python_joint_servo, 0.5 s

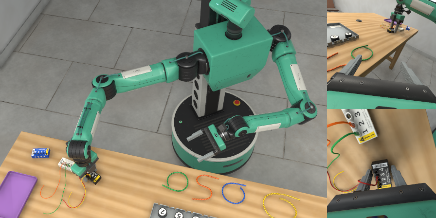R joints 88 96 -78 70 87 -100 -60, 365 -832 20, -1 0 -100, -55 84 1, 49. L joints 72 -7 -75 90 -111 34 3, 457 -377 81, -1 -95 -31, -100 0 1, 100. Torso joints 407. Camera 1147 -746 1402, -57 19 -80, 36 93 -3
right.servo_j([1.543, 1.681, -1.369, 1.226, 1.511, -1.741, -1.039])
right.gripper.move(0.049)
left.servo_j([1.263, -0.123, -1.316, 1.563, -1.933, 0.590, 0.054])
left.gripper.move(0.100)
torso.move(0.407)

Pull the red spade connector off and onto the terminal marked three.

right.servo_j([1.551, 1.677, -1.348, 1.224, 1.499, -1.766, -1.040])
left.servo_j([1.263, -0.122, -1.316, 1.565, -1.933, 0.590, 0.054])
